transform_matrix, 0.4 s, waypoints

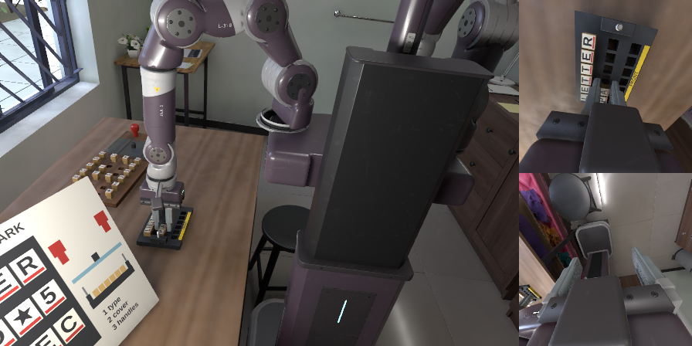R 306 -167 279, 0 0 -100, 0 -100 0, 94. L -63 456 34, -1 0 -100, 1 -100 0, 20. Base. Camera -739 223 661, 84 1 -54, 8 -99 10
right matrix: 1.000 0.000 0.000 0.306 0.000 -1.000 -0.001 -0.167 0.000 0.001 -1.000 0.279; gripper: 0.094
left matrix: 1.000 0.006 -0.009 -0.063 0.006 -1.000 -0.001 0.456 -0.009 0.001 -1.000 0.034; gripper: 0.020
base: 0.000 0.000 0.000

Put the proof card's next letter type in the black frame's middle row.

left matrix: 1.000 0.006 -0.010 -0.063 0.006 -1.000 0.000 0.457 -0.010 0.000 -1.000 0.065
